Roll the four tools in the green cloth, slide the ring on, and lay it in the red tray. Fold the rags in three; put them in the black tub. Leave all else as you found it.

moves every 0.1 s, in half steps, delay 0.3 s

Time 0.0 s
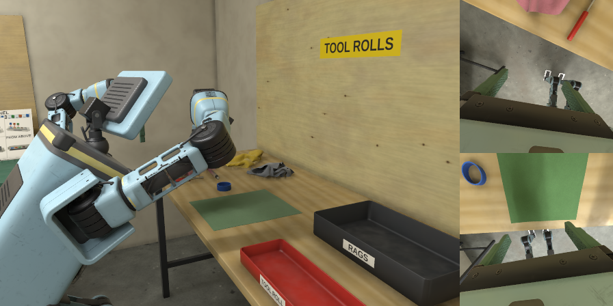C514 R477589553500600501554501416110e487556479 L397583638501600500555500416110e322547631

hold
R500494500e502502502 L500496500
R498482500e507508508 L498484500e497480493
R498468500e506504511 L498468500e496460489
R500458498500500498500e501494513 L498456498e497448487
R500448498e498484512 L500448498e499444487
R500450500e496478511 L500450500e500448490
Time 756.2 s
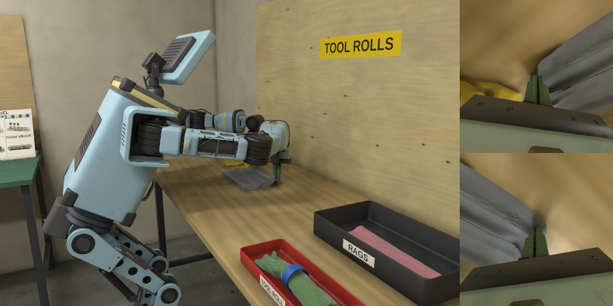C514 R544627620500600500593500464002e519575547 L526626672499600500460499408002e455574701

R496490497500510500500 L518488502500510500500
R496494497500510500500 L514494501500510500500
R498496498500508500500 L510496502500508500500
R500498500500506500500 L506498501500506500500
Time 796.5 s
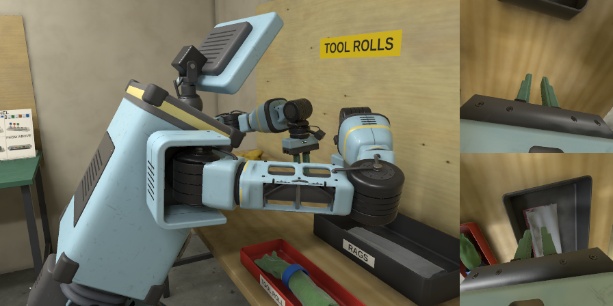C514 R578599496503600509590493542020e562565418 L554598549509600497409507458020e497565602

B499539502
B499539503
B499540503
B500540502
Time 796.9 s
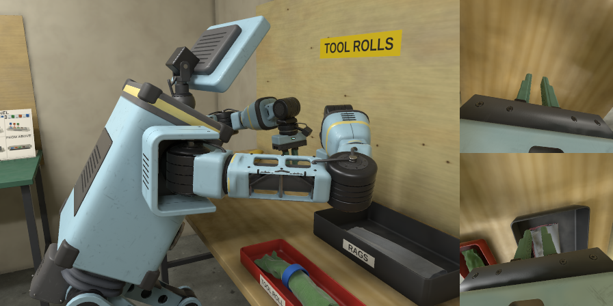C514 R571599512503600509590493543020e555565434 L547598565509600497410507458020e489565618

B500541502
B499541502
B499541503
B499541503
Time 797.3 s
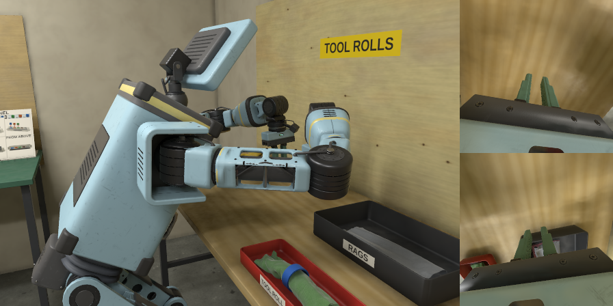C514 R565599527503600509590493543020e549565450 L541598580509600497410507457020e481565634

B499541502
B500541502
B500541502
B499540503
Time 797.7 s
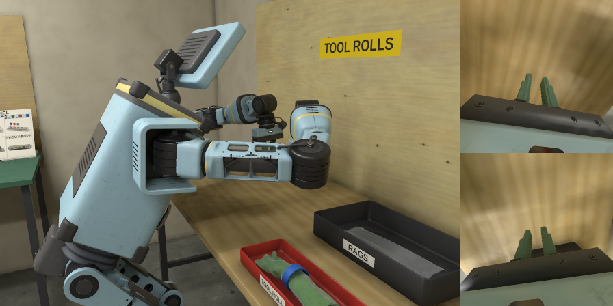C514 R557599544503600509590493544020e542565468 L533598597509600497410507456020e473565651

B499540502
B499539502
B499539502
B499539503
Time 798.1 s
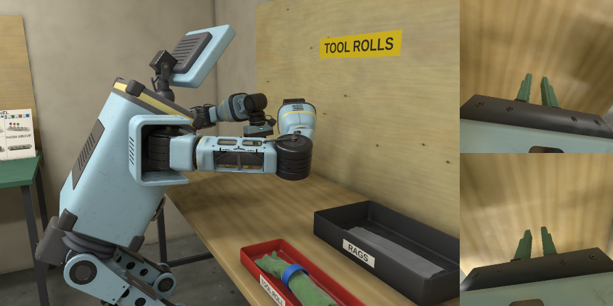C514 R550599561503600509589493545020e535565485 L525598614509600497411507456020e465565667

B500538502
B500537502
B499536502
B499535502
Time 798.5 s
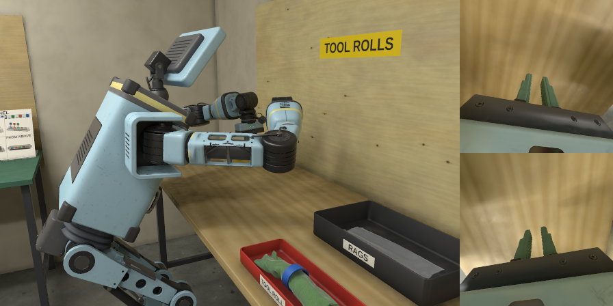C514 R542599577503600509589493545020e528565501 L517598630509600497411507455020e457565683

B500534502
B500534502
B499532502
B499531502
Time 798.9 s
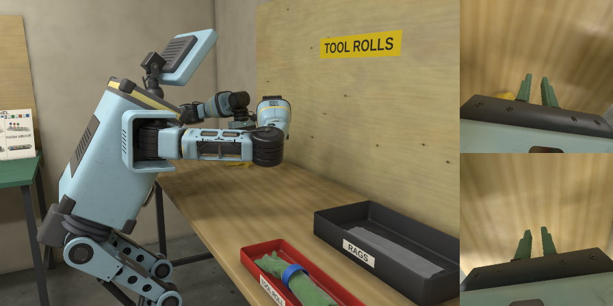C514 R535599592503600509589493546020e522565515 L510598644509600497411507455020e449565697

B499529502
B500528502
B500527501
B500526501
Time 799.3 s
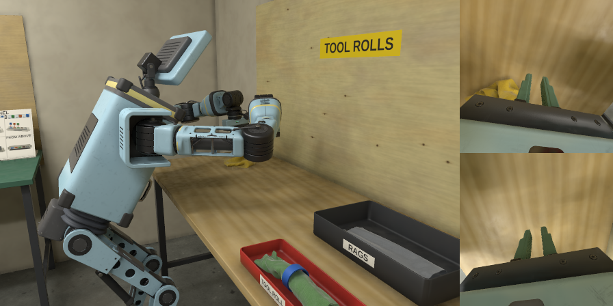C514 R529599605503600509588493546020e516565528 L503598658509600497411507454020e442565710

B499524501
B499522502
B500521502
B500519501
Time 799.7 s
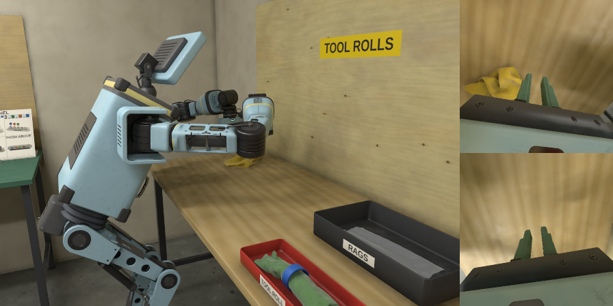C514 R524599618503600509588493547020e512565539 L498598670509600497412507454020e437565720

B500518501
B500516501
B500514501
B500512500
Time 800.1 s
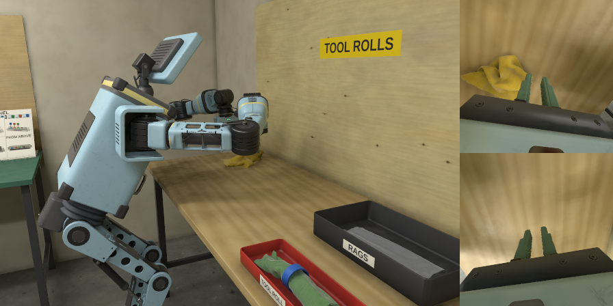C514 R520599625503600509588493547020e508565547 L494598677509600497412507453020e433565728

B500510500
B499509501
B499507501
B500505500
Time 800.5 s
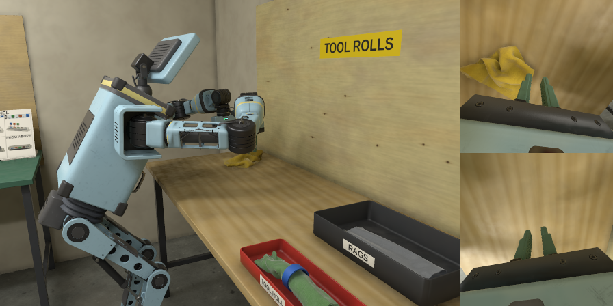C514 R518599630503600509588493547020e506565552 L491598682509600497412507453020e430565733

B500503500
hold
hold
hold
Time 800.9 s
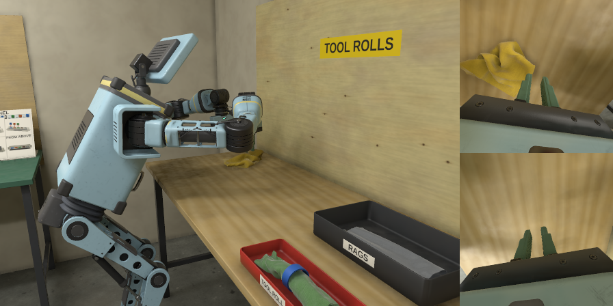C514 R516599633503600509588493547020e505565554 L490598685509600497412507453020e429565735

hold
hold
L498502508500510502503
L498506518499522504506
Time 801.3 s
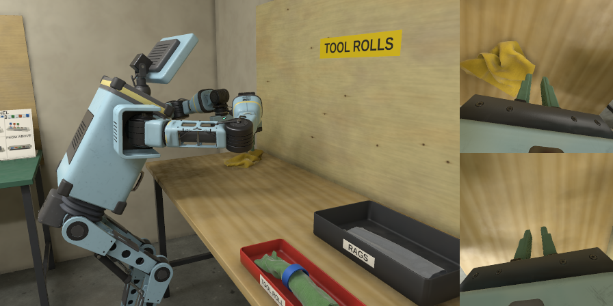C514 R516599633503600509588493547020e505565554 L490598685509600497412507453020e429565735

L497512532501528504500
L497516544501532504500
L495518554501536504500
L496520558501538504505
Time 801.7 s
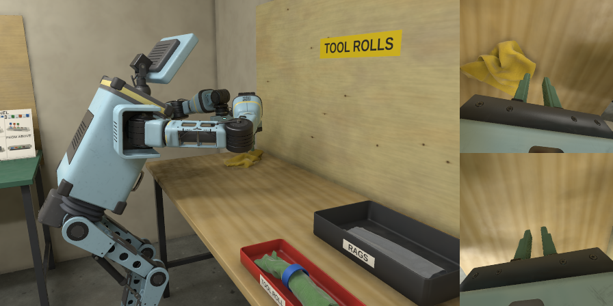C514 R516599633503600509588493547020e505565554 L489599689507600496406505465026e427566736

L496524560501538504500
L498526561501536504503
L498524557502536502500
L500524549502534502500
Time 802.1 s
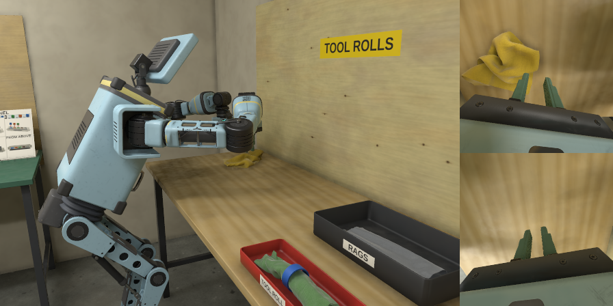C514 R516599633503600509588493547020e505565554 L489604703501600496400501496034e423568741

L500526541502532500500
L503530535502532500500
L503534535502534500500
L503538535502534498503
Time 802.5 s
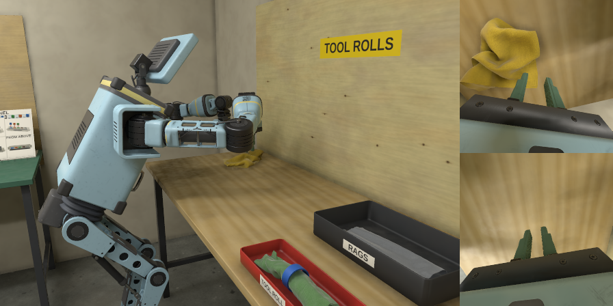C514 R516599633503600509588493547020e505565554 L489610713499600497402500521034e420570743

L503538533502532498500
L504538529502532498500e493506505
L505534526502530498500
L503528523500528498500
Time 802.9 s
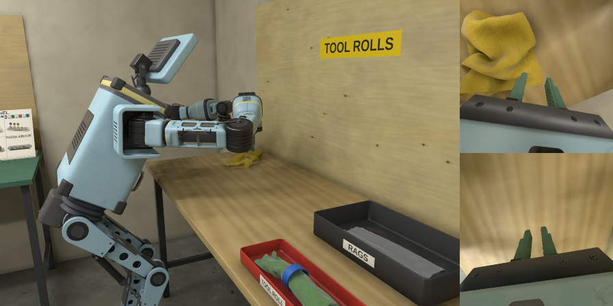C514 R516599633503600509588493547020e505565554 L489617719499600498409500541037e418573745

L501522516500524498500
L502514511502518498500
L501508504502510500500
L502502500500504500500
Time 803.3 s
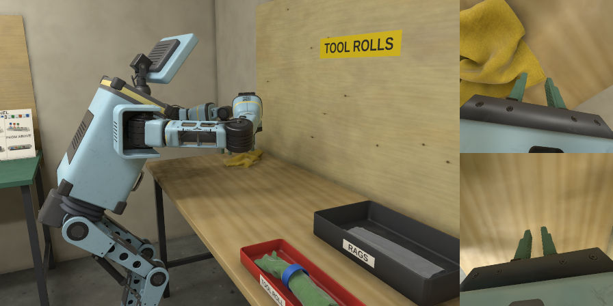C514 R516599633503600509588493547020e505565554 L490623725500600499421500561037e416574745

hold
hold
L500508500500498500500
L502514500500496500500
L504520501500494500500
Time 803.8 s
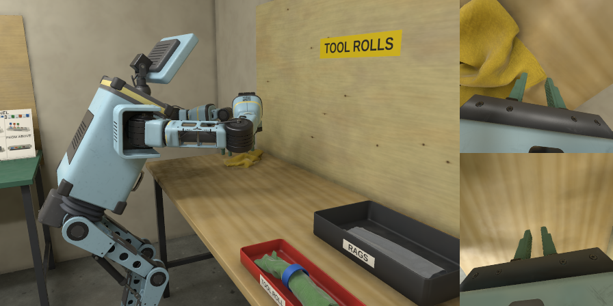C514 R516599633503600509588493547020e505565554 L490624725500600500423500563037e416574745

L506520501
L504518501500498500500
L502512500
L500508500
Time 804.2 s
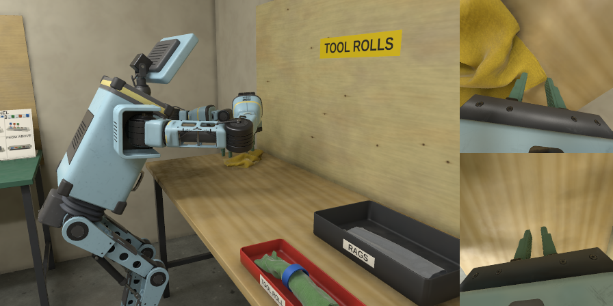C514 R516599633503600509588493547020e505565554 L491628725500600500421500561037e417576745

hold
L500502500
hold
hold
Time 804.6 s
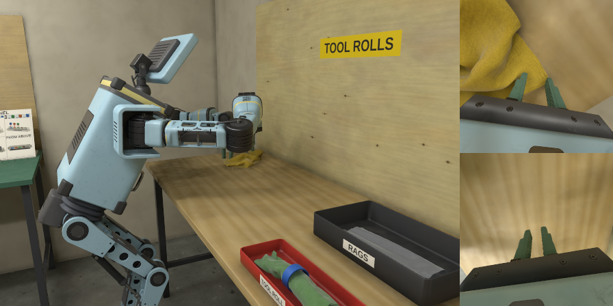C514 R516599633503600509588493547020e505565554 L491630725500600500420500561037e417577744

hold
L500502500
L500504500
L500506500
L500508500
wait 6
L500508500500500500494
hold
hold
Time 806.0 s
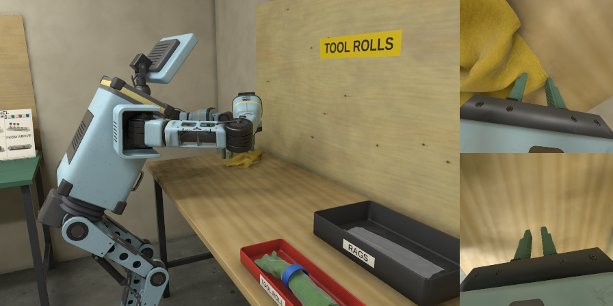C514 R516599633503600509588493547020e505565554 L491630725500600500420500561037e417577744

hold
L498510500500500500497
hold
L500508500
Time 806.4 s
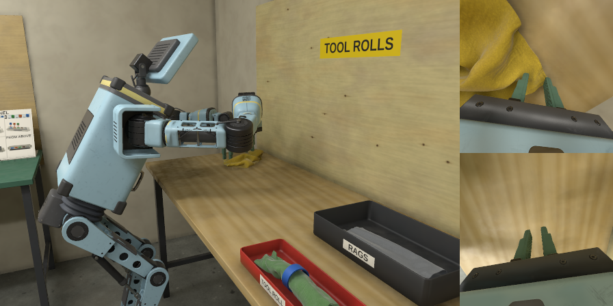C514 R516599633503600509588493547020e505565554 L491630725500600500420500561031e417577744

hold
L500508500500500500496
hold
hold
hold
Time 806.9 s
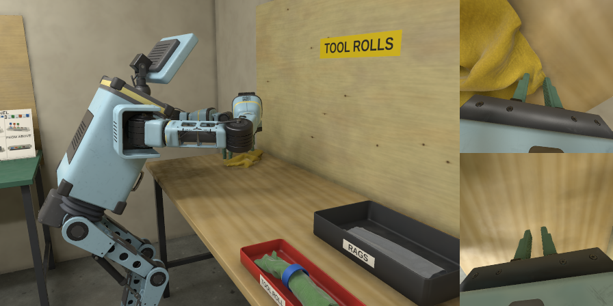C514 R516599633503600509588493547020e505565554 L491630725500600500420500561025e417577744

L500510500498500502496
hold
L500508498500500500500
hold
L500510500500500500496
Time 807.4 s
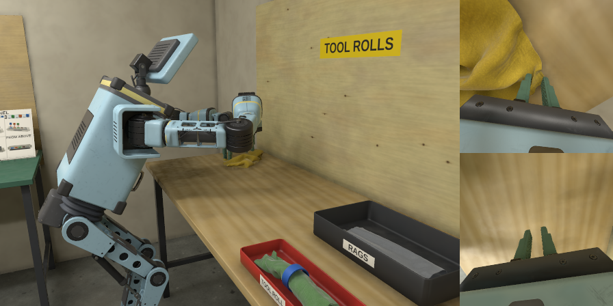C514 R516599633503600509588493547020e505565554 L491630725500600500420500561021e417577744

L500508500
hold
hold
L500508500500500500496
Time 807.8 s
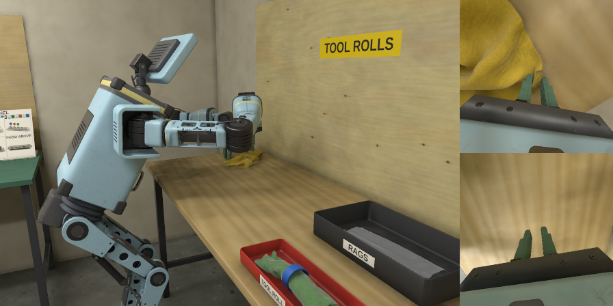C514 R516599633503600509588493547020e505565554 L492630725500600500420500560017e417577744

hold
hold
L500510498
L500510498498500502496
L500508498
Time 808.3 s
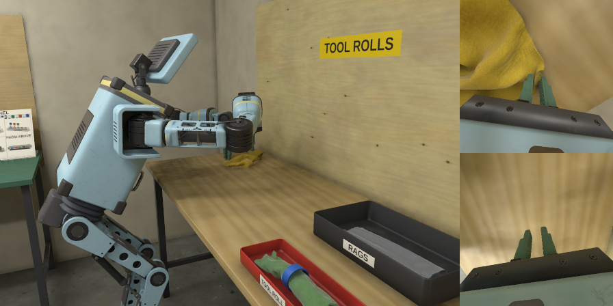C514 R516599633503600509588493547020e505565554 L492630725500600500420500560014e417577744

L500508500500500500500
hold
L500508500500500500497
hold
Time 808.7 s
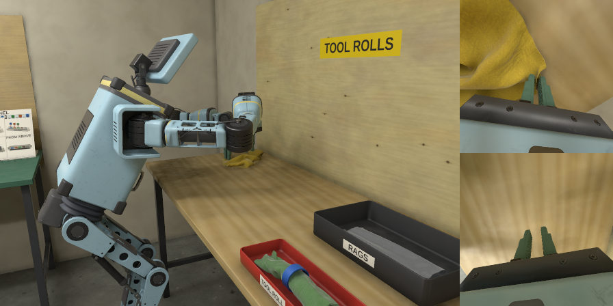C514 R516599633503600509588493547020e505565554 L492630725500600500420500560010e417577744

L500510498500500500504
hold
L500508500500500502495
hold
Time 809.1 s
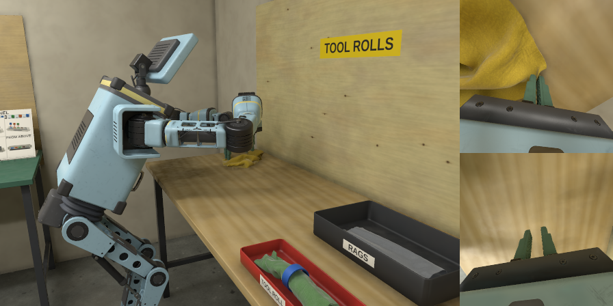C514 R516599633503600509588493547020e505565554 L492630725500600500420500560006e417577744

hold
hold
L500510500
hold
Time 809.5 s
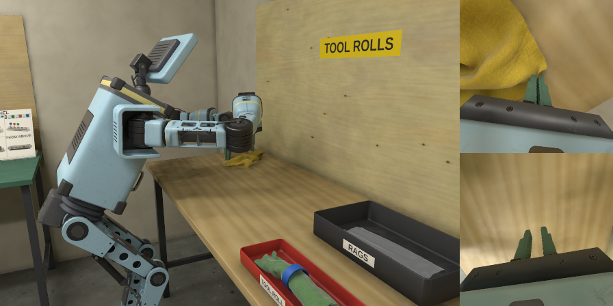C514 R516599633503600509588493547020e505565554 L492630725500600500420500560002e417577744

hold
L500508500
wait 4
L500496500
L500490498
L500478498500498498500
L498466498
L498456498498496498500
L499450496496492497500
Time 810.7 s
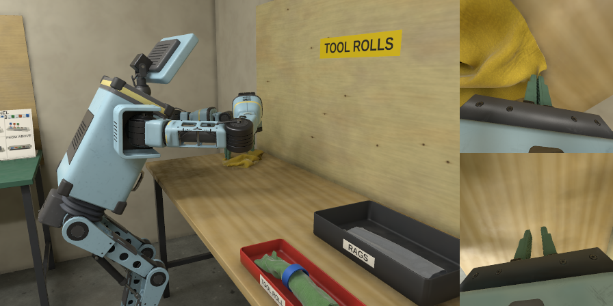C514 R516599633503600509588493547020e505565554 L492628725500600500420500560002e417577744

L497442493497488495500
L497434493495484495500
L496428491493480492500
L496424489493478492500e490468510
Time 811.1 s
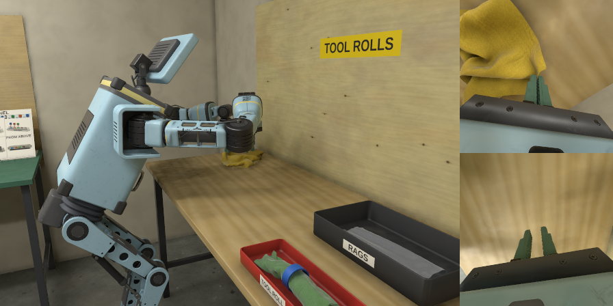C514 R516599633503600509588493547020e505565554 L491617724503600499417503555002e417573745

L495420487493478492500e492466509
L495420487491478492500e490468508
L494422489492478490500
L496420491491478492500
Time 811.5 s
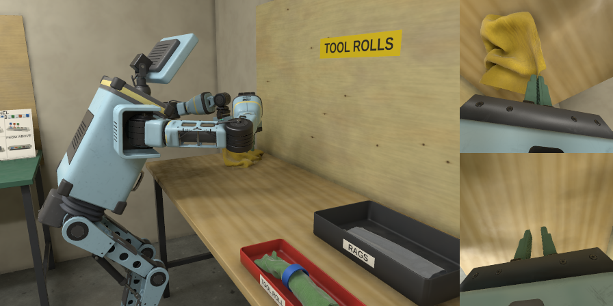C514 R516599633503600509588493547020e505565554 L490600721509599495410510541002e415566747

L494422489493480494500
L494418489493480494500
L494412489491480494500e496450499
L492408488489480494500e489440502
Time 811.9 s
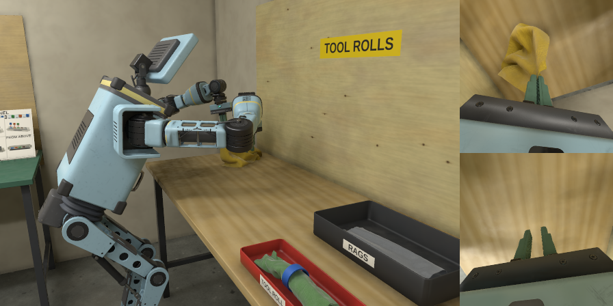C514 R516599633503600509588493547020e505565554 L489583719516598491405518526002e414560748

L490404488489478494500e493446496
L491404486489478494500e491444494
L493408486489478496500e488438491
L492406488489478496500e495442487
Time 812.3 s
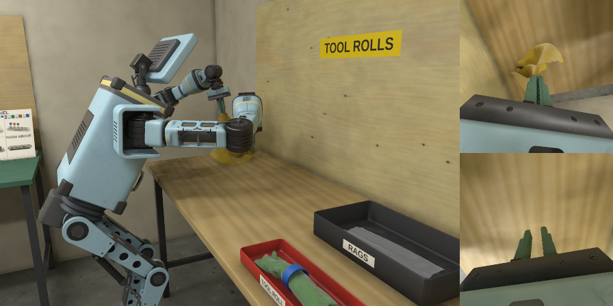C514 R516598633503600509588493547020e505565554 L487563716523596487403524509002e412549748

L492414488489480496500e497456487
L494424489489482496500
L496434491489482496500
L495444493489482496500
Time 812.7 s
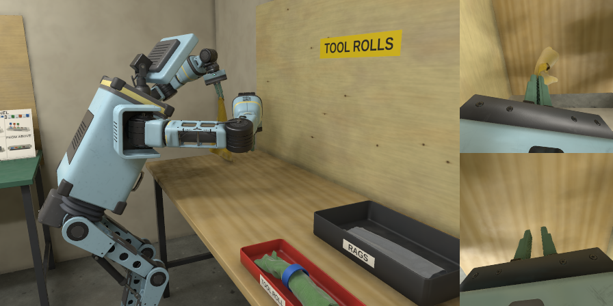C514 R516599633503600509588493547020e505565554 L485543713528594483404527492002e411537745

L497460495491486496500
L499474496493488496500
L500490498494492499500
hold
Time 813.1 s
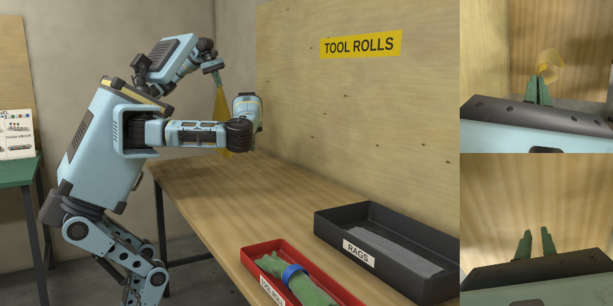C514 R516599633503600509588493547020e505565554 L484531711534592479407529478002e411531743

hold
hold
hold
hold
